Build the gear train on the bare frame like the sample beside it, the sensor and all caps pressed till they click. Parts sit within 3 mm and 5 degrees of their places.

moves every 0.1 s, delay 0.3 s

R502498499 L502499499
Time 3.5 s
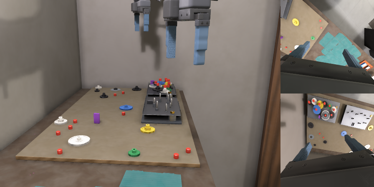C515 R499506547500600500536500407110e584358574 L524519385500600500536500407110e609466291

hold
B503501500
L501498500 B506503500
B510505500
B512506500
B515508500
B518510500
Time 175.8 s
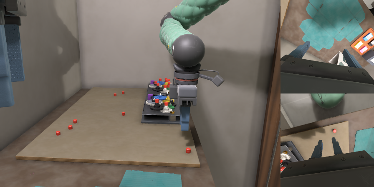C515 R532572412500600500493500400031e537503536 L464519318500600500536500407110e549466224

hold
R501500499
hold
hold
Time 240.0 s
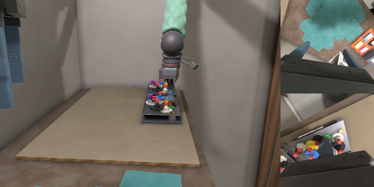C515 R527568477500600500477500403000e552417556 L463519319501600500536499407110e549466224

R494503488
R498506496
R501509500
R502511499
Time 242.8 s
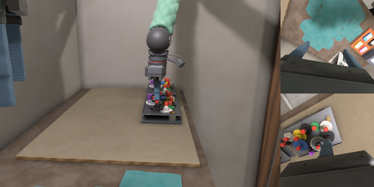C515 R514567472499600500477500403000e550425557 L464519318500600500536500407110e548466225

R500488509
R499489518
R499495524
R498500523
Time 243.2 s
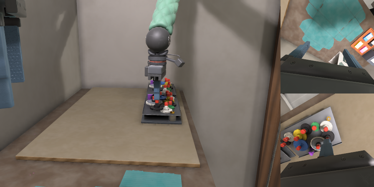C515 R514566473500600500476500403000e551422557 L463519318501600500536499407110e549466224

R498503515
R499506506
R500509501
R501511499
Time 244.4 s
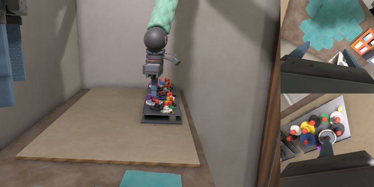C515 R512567483499600500477500403000e552417556 L464519318500600500536500407110e548466225

R499488510
R496489519
R494495524
R494500524
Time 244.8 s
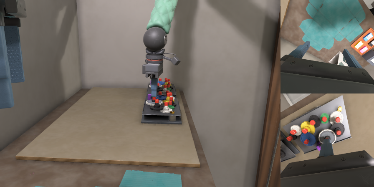C515 R512566484500600500477500403000e553413556 L463519319501600500536499407110e549466224

R496506516
R499511506
R501513501
R501512499
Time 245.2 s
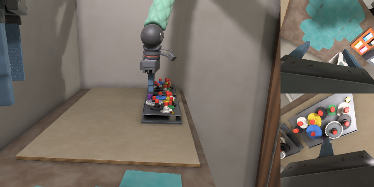C515 R509565493500600500476500403000e553408555 L464519318500600500536500407110e549466224

R502511499
R502514499
R501515500
hold
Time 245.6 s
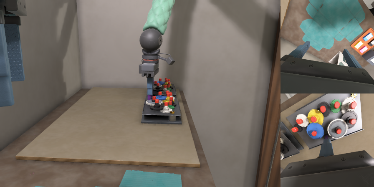C515 R509568494500600500477500403000e553412555 L464519318500600500536500407110e549466224

hold
hold
R502500500
R503487500
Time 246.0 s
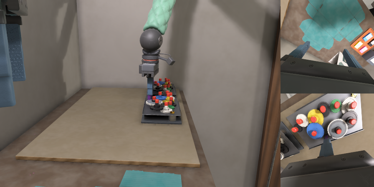C515 R509568494500600500477500403000e552412555 L464519318500600500536500407110e548466225

R512483505e508484498
R522485509
R529494511
R527499511
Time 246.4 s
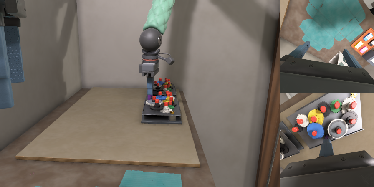C515 R509566494500600500477500403000e554407555 L463519319501600499536499407110e549466224

R518504507
R507507503
R500510500
R500511500
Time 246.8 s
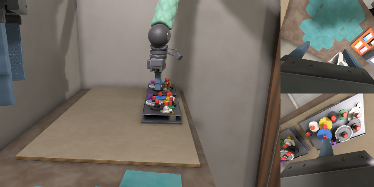C515 R519564499499600500477500403000e557402554 L464518318500600500536500407110e549466224

R501511500
R502514500
R502515500
hold
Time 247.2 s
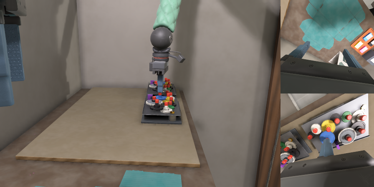C515 R519567499500600500477500403000e556404554 L464519318500600500536500407110e549466224

hold
hold
R501508500500499500500
R501499500500497500540
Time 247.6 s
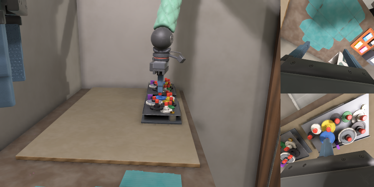C515 R519567499499600500477500403000e556404554 L464519318500600500536500407110e548466225

R502482499500493500540
R503464498500489500540
R507453493500488501540
R511453489500487501540
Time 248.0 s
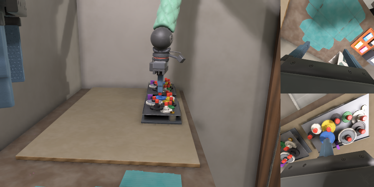C515 R519566500500600500479500402000e556401553 L464519318500600500536499407110e548466224

R513462486500487500540
R512472487500487500540
R508484491500489500529
R505490495500490500500
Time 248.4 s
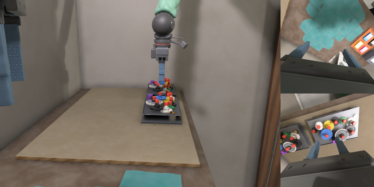C515 R522549497499600500497500400073e560382547 L464519318500600500536500407110e549466224

R504495497500494500500
hold
hold
hold
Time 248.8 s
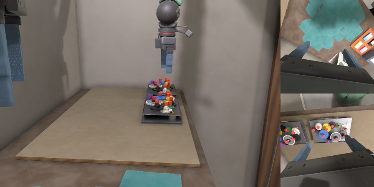C515 R524542494499600500513500401110e561377544 L464519318500600500536499407110e549466224

hold
hold
R501500500
hold
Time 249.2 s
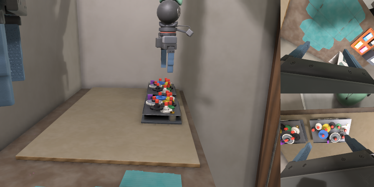C515 R525542493499600500513500401110e561377544 L464519318500600500536500407110e549466224

R502500499
hold
hold
hold
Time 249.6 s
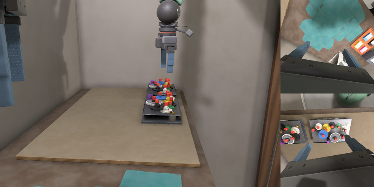C515 R524542493499600500513500401110e561377544 L464519318500600500536500407110e549466224

hold
hold
hold
hold
